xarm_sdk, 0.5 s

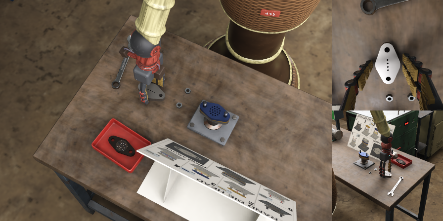R 472 -345 24, 0 0 -100, -94 34 0, 68. Camera 1139 -167 1356, -41 -8 -91, -15 99 -2
arm.set_servo_cartesian([472.1, -345.4, 24.0, 179.8, 0.0, -109.9])
arm.set_gripper_position(436)

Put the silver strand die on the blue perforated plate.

arm.set_servo_cartesian([472.3, -345.3, 24.0, 179.8, 0.1, -109.9])
arm.set_gripper_position(262)
